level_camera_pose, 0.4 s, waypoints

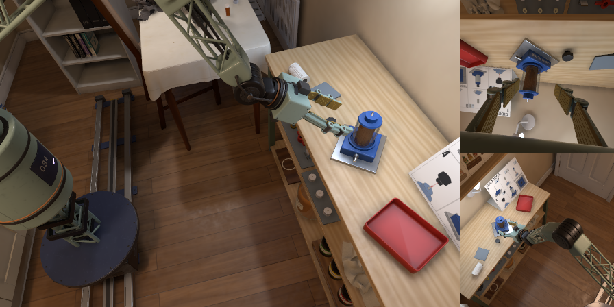R 267 730 645, 83 56 8, -8 -1 100, 100. Camera 887, -9 81 58, 99 11 0
R567683411583556508492499600100

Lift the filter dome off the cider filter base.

R568677405583556507493499600100
